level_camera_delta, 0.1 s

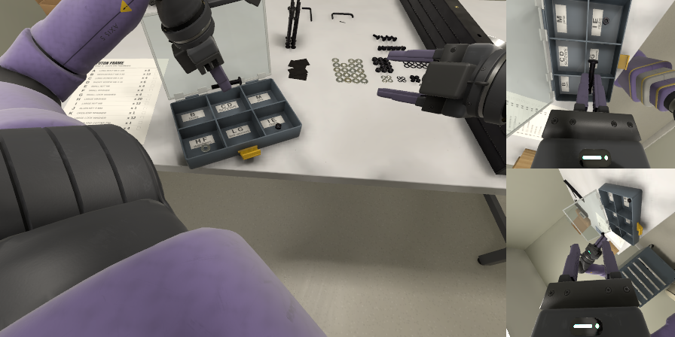R 182 203 270, -53 43 73, -11 82 -56, 34. L -52 276 353, 32 94 10, 31 -1 -95, 7. Camera 404, 0 85 53, 100 0 0

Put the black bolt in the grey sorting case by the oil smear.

R505493492500500500500 L458518509501482501494
